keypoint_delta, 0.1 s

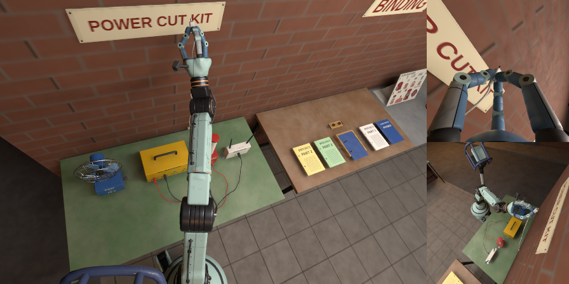R 10 446 642, -21 -59 78, 92 -40 -5, 5, tips 0 -14 145, 4 1 141, -11 7 145. Base. Camera 1256, 15 87 47, 99 -17 0

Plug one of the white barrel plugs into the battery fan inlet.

R524488500505498499497502499t498519488i499498499m518479483 B500500500
